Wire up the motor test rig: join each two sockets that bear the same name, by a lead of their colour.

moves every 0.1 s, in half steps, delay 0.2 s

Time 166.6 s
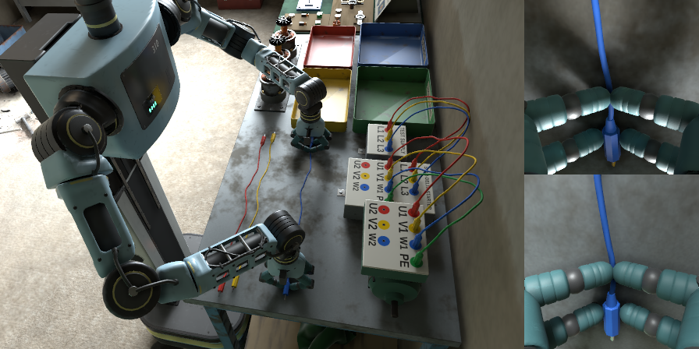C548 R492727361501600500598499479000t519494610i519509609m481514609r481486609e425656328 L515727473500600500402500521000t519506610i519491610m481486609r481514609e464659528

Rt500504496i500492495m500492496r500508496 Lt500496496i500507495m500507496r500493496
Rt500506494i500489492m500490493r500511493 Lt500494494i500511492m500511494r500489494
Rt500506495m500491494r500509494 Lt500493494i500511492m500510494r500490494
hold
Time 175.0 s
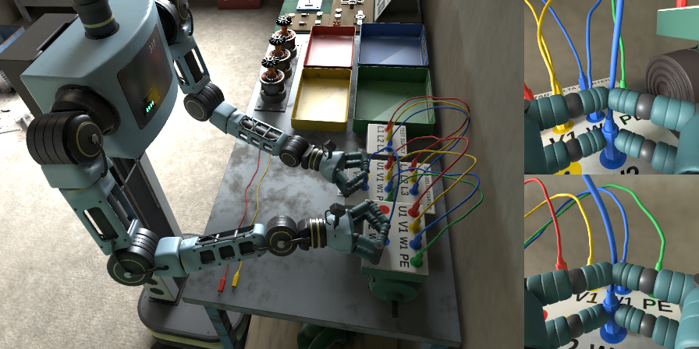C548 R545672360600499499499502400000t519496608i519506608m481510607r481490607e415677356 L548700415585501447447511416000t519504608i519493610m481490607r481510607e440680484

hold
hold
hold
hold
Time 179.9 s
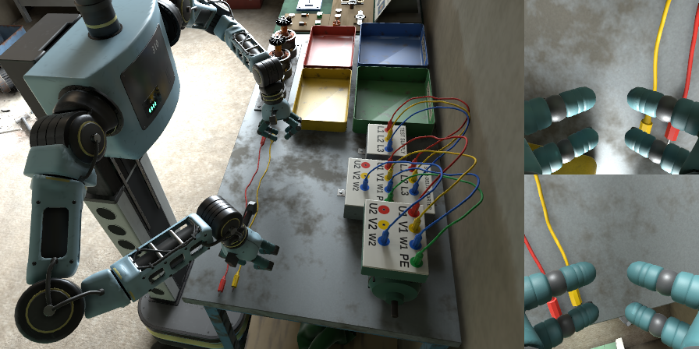C548 R471709367516598511593489464020t519482609i519518609m481518609r481482609e402645316 L492715475509598484401511512020t519518609i519481609m481482609r481518609e447648548

R457540506480478523500 L469518519526516512500
R463534506488486516500 L474514512518510508500
R469526504 L478512508
R480516502 L487506506
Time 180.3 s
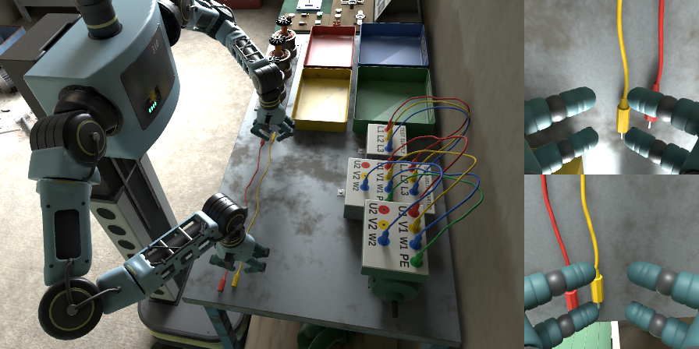C548 R464716368503600502597498477020t519482609i519518609m481518609r481482609e405649318 L487718479502600498403502522020t519518609i519481609m481482609r481518609e448651546

hold
hold
R498500501
hold
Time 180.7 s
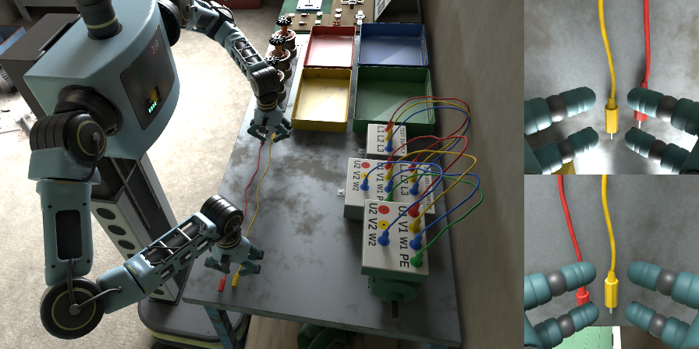C548 R461719368500600500598500479020t519482609i519518609m481518609r481482609e404651319 L485719480500600500403500524020t519518609i519481609m481482609r481518609e448651545

hold
L497500500
hold
L497502497
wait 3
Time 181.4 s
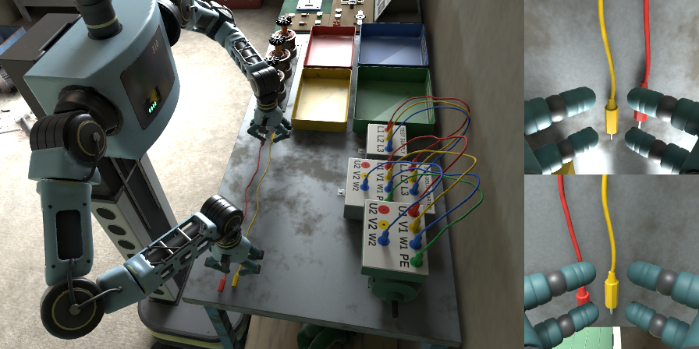C548 R461719369500600501598500479020t519482609i519518609m481518609r481482609e404651319 L485719479500600500403500524020t519518609i519481609m481482609r481518609e448651545

R499514498498502501500 L500512503500498500500
R499528498 L502524506500496500500
R499536498 L502532506
R499534498499502498500 L503532503
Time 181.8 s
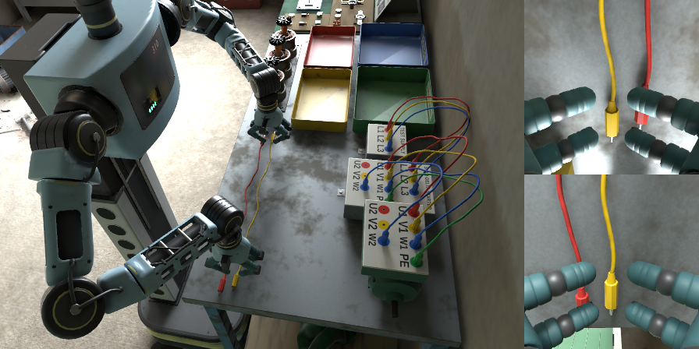C548 R461721368500600500598500478020t519482609i519518609m481518609r481482609e405652320 L485721479500600500403500523020t519518609i519481609m481482609r481518609e448652545

R500528500 L503528500
R502524499 L503524497
L502514499
L500508500
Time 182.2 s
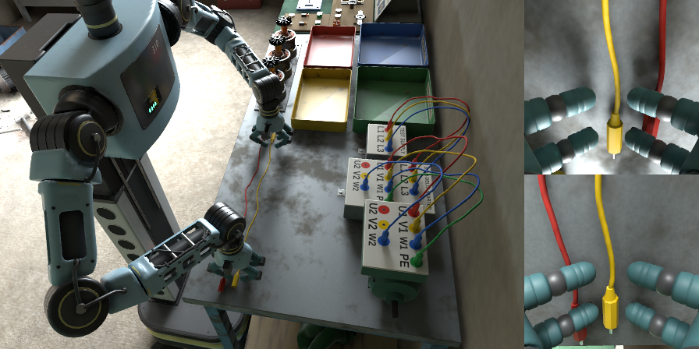C548 R462726368500600500597500477020t519482609i519518609m481518609r481482609e404653321 L486726480500600500402500522020t519518609i519481609m481482609r481518609e447654544

R498502501
Rt500505500i500495500m500495500r500505500 Lt500495500i500505500m500505500r500496501
hold
Rt500505500m500495500r500505500 Lt500495500i500505500m500505500r500496501
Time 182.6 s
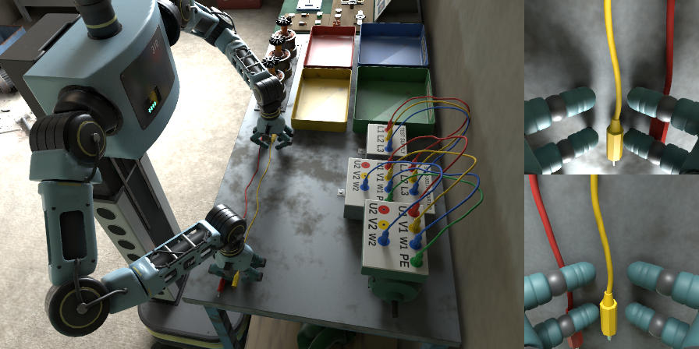C548 R462727368500600500597500477018t519483609i519518609m481517609r481483609e405654321 L486727480500600501402500522019t519517609i519482609m481483609r481516608e447655543

Rt500505500i500495500m500495500r500505500 Lt500495500i500505500m500505500r500497502
Rm500500501r500499500 Lt500495500i500505500m500501500r500502502
Rt500504500i500496500m500501500r500499500 Lt500495500i500505501m500499500
Rt500505500i500495500 Lt500495500i500505500m500499499
